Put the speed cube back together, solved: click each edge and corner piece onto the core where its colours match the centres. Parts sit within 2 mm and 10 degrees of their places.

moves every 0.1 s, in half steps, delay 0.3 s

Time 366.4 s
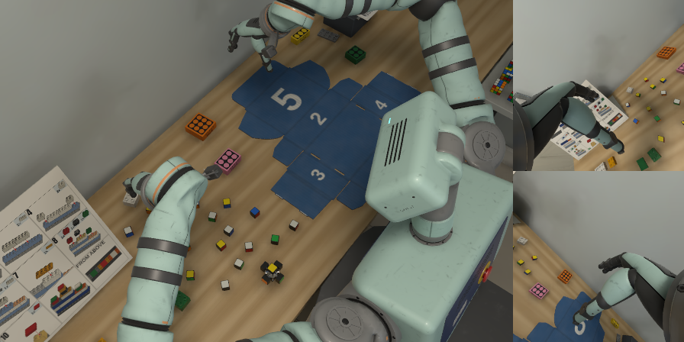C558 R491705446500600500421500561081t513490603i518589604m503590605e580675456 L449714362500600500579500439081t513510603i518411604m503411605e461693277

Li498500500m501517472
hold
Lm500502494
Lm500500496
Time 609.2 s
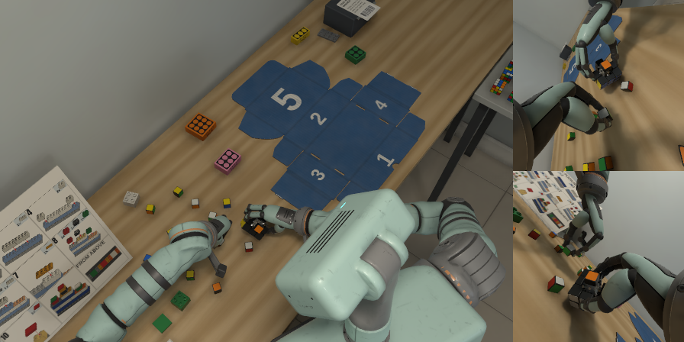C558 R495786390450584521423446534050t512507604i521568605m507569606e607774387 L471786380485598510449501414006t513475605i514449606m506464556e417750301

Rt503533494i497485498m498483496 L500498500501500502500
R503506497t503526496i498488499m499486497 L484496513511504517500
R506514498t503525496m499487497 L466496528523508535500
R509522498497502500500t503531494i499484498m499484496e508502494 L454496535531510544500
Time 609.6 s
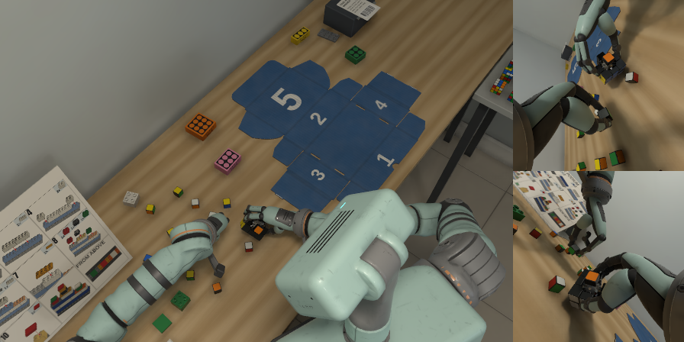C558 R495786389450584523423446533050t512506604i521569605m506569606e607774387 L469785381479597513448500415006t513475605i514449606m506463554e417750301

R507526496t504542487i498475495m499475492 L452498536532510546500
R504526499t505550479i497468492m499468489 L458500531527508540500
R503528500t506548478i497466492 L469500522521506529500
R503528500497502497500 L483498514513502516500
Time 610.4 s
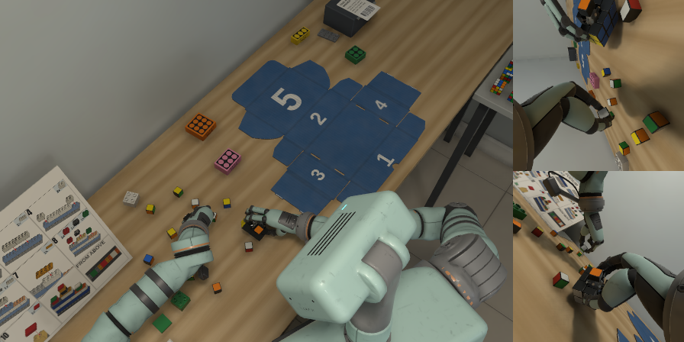C558 R496788389449583523425444534050t513514604i519576605m504576605e609775385 L454784392444571543439501420007t513475605i514449606m506462553e418754299

R494492505491498495500
R493480513476498496500
R495466522461498496500t505548479i498468493m501468490
R497456528452494495500t503547481i499471494m501472491
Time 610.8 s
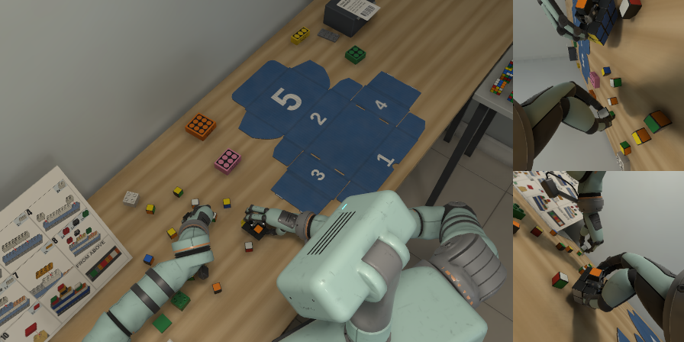C558 R496788389450584522424445535050t513514604i519576605m504575605e608774386 L454784393444570544439501420007t513475605i514449606m506462553e419754299

R500454531448490493500t502543485i499474496m501475493 L502496496
R499456537448484490500t501539488i499477497m500478494
R496460542448480490500t501536490i498480497m500479495
R495460548448480490500t502534491i498482497m499481495
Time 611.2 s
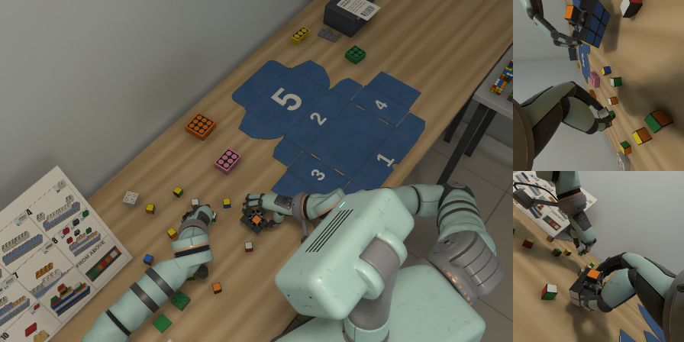C558 R495782393453588497421459546050t514509604i520572605m505571606e606764395 L454784393444570544439501420007t513475605i514449606m506462553e418754299

R494460549450480489500t503533492i498482498
R493464539458484490500t503537490i499481497m499480495
R496470524468488495500t505544485i499478496m500477494
R499482511482494497500t506550479i498474495m500474492
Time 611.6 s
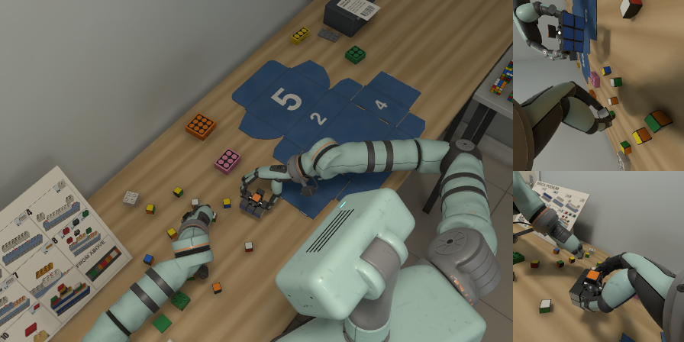C558 R494774401463583457412484545050t512508604i520571605m505571606e605741407 L454784393443570544439501420007t513475605i514449606m506462553e418754299

R500492500493498498500t506552477i498473494m500473491
Rt506551478
Rt505549481
Rt505546482i497475495m499474492
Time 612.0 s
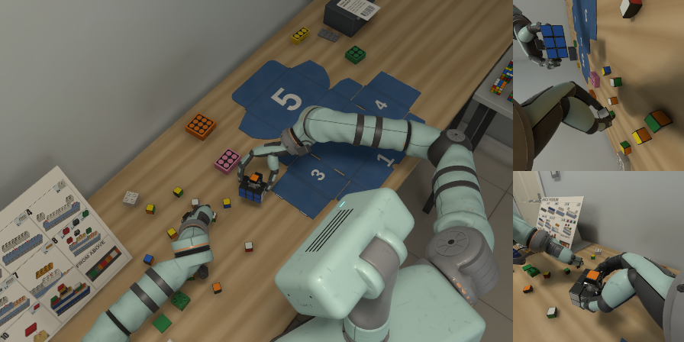C558 R493768407472571435408500539050t513508604i520571605m505571606e598739409 L454784393444570544439501420007t513475605i514449606m506462553e418754299

Rt505543485i497477496m498476493
R502506493500498500500t504537490i497481497m498480495
R502528480501490502500t504535492i498482498m499481496
R501552466503480500500t504534492i499483498m500482496
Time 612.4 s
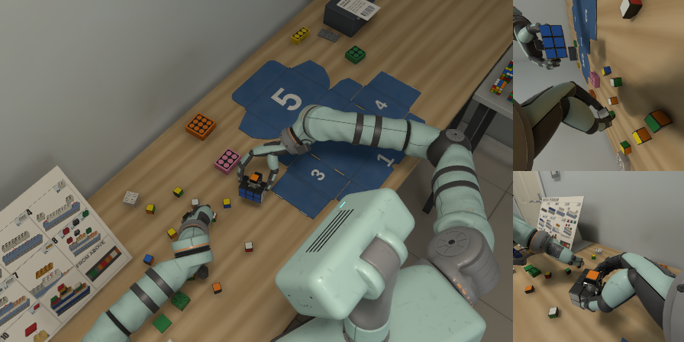C558 R493768407473571435408500539050t513508604i521570605m506571606e598738409 L454784393444570544439501420007t513475605i514449606m506462553e418754299

R503574453504472499500t503534492
R504582451504470499500t501521497i499490499m500489498
R502570462503478500500t500504500i499498500m500498500
R501550476503488500500t499500500i500501500m500501500
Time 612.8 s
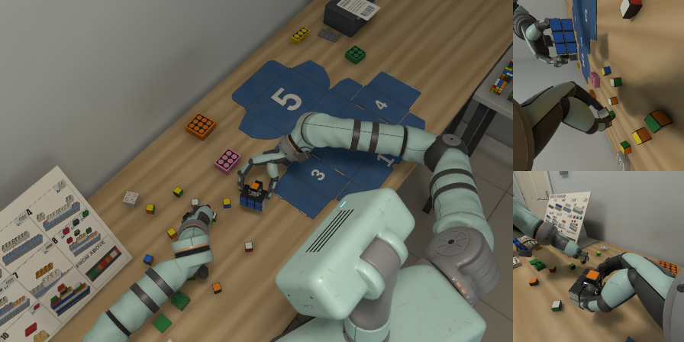C558 R494774403478571434405500531051t514508605i520571605m505570606e597743408 L454784393444570544439501420007t513475605i514449606m506462553e418754299

R501530486503494500500t500499500i500502500m500502500
R501514494t500499500i500502500m500502500
R502502499t500499500i500503500m500503500
R502496499509500498500t500493499i500507500m500507500
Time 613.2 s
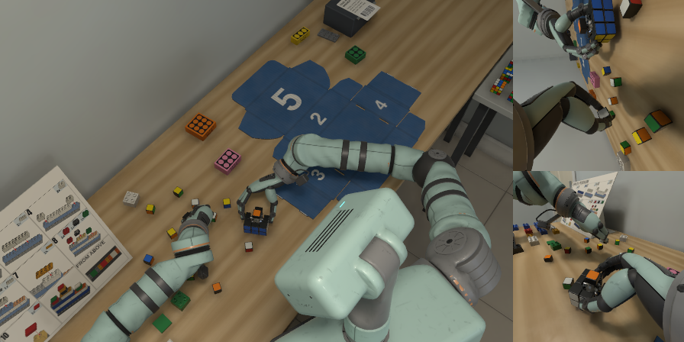C558 R494790395489573433401499515054t514505605i520571605m505571606e593753405 L454784393444570544439501420007t513475605i514449606m506462553e418754299

R501494494525500495500t499492499i500509500m500509499
R499492493539500494500t499495500i500506500m500506500
R501494492551500492500t499500501i500501500m500501500 Lt503489497i501511496
R501494489555500491500i500497500m500498500
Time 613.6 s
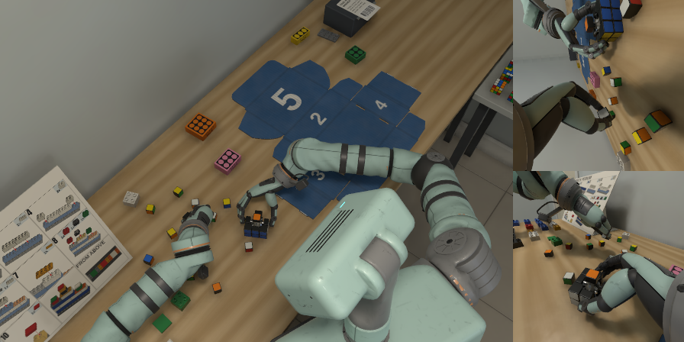C558 R494792395490575435401499514060t514503604i520575605m505575606e593753405 L454784393444570544439501420007t513475605i514449606m506462553e418754299

R501494489555500491500
R500494490558500492500t500502500
R498496491558500492500 Lt500488496
R498496491556500493500
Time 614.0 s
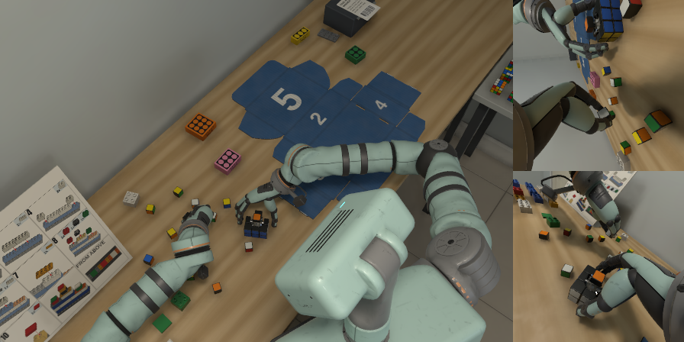C558 R494792394495594465401499514069t513499605i520580606m505580606e593745408 L454784393444570544439501420007t514475605i513449606m506462553e418754299

R500498490555500491500
R500498490556500490500
R500498490558500492500
R500500490555500491500
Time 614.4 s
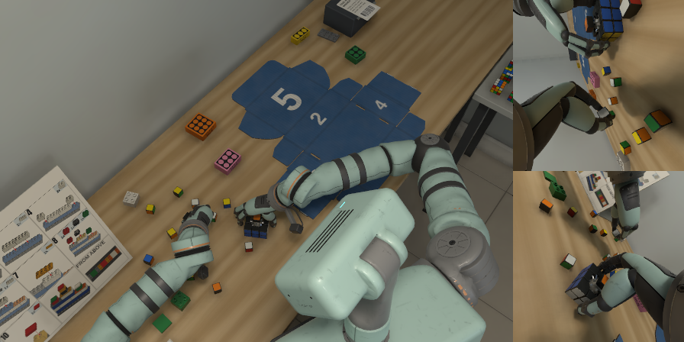C558 R494792394500600508401499513066t513501605i520578605m505579605e588743409 L454784393444570544439501420007t515475604i513449606m506462553e418754299

R500502490552500491500
R501500492546500493500t500504500i500496500m500496500 Lt499489497
R501498494533500496500t500509500i500491500m500490500
R502498496520500496500t500511500i500489500m500488500
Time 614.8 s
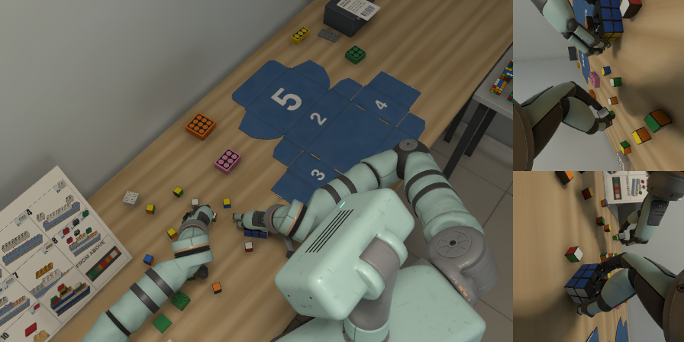C558 R494792393506587548401500514066t513501605i520578605m505579605e578747408 L454784393444570544439501420007t515475604i513449606m506462553e418754299

Rt500511500i500489500m500489500
Rt500514499i500495500m500495499
R502496499500500500500t502534493i499486498m500487496
R502486499t505551481i498477495m500478492
